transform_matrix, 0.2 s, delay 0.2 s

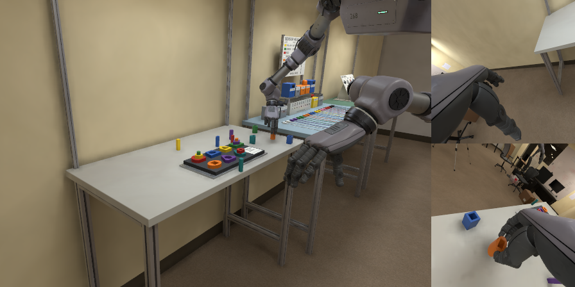R 74 -563 909, -1 0 -100, 43 90 -1, 31, tips 15 23 124, 22 69 125, 5 68 125, -11 40 61, -27 38 55. L 493 357 1074, 12 3 -99, -98 18 -11, 96, tips 15 12 123, 26 -105 124, 5 -106 125, -16 -106 122, -40 -102 103. Base. Camera 885 846 1340, -30 -90 -31, -95 31 2
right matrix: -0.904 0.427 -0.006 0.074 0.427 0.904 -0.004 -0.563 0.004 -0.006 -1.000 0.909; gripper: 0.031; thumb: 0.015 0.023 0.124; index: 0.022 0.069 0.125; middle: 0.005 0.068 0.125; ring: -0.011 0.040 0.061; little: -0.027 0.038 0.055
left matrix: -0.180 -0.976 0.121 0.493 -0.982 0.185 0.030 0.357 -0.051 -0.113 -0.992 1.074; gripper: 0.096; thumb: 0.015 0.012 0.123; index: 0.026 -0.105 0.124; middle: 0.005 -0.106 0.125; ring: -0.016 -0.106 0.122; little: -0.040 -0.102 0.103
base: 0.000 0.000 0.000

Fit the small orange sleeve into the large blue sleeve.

right matrix: -0.870 0.493 -0.004 0.131 0.493 0.870 0.001 -0.536 0.004 -0.001 -1.000 0.967; gripper: 0.016; thumb: 0.017 0.047 0.118; index: 0.021 0.056 0.122; middle: 0.005 0.056 0.121; ring: -0.011 0.041 0.057; little: -0.027 0.039 0.052
left matrix: -0.180 -0.976 0.121 0.493 -0.982 0.185 0.030 0.357 -0.052 -0.113 -0.992 1.074
